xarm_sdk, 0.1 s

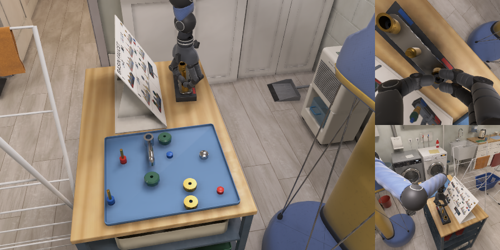R 530 -530 65, 0 0 -100, -51 86 0, 8, tips 0 -18 159, 15 12 160, -15 14 160. Camera 881 475 837, -24 -68 -69, -94 34 0
arm.set_servo_cartesian([530.0, -529.9, 64.9, -179.9, -0.3, -149.3])
arm.set_gripper_position(44)
arm.move_thumb(0.0, -17.6, 159.3)
arm.move_index(15.2, 11.7, 160.3)
arm.move_middle(-15.2, 13.6, 160.3)

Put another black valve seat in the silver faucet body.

arm.set_servo_cartesian([530.5, -530.2, 63.4, -180.1, 0.0, -158.2])
arm.set_gripper_position(0)
arm.move_thumb(0.0, -14.5, 157.9)
arm.move_index(15.2, 8.8, 159.3)
arm.move_middle(-15.2, 11.1, 159.1)
